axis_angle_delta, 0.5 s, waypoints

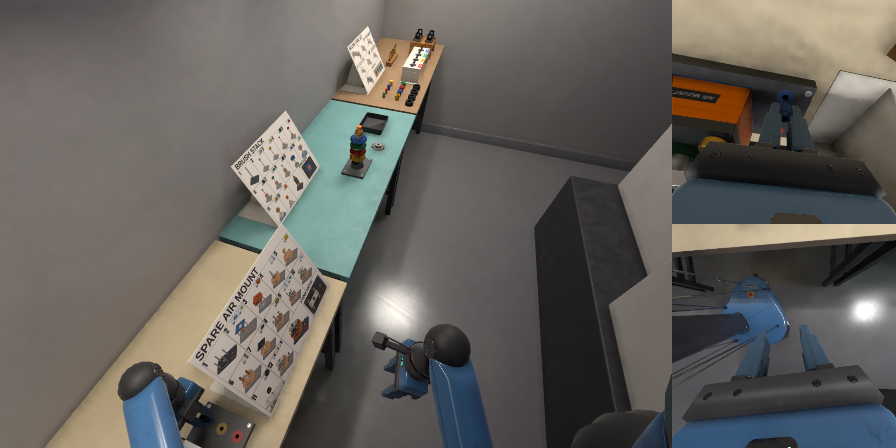R 302 -152 1013, 5 31 -95, 95 -31 -5, 44. L 304 297 878, -14 -27 -95, 89 -46 0, 14. Base. Camera 108 -9 1765, 67 -7 -74, -11 -99 0

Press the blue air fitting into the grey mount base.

right position: 0.0 0.0 0.0
left position: -0.1 -0.1 -1.0; gripper: 0.0
base: 0.0 0.0 0.0
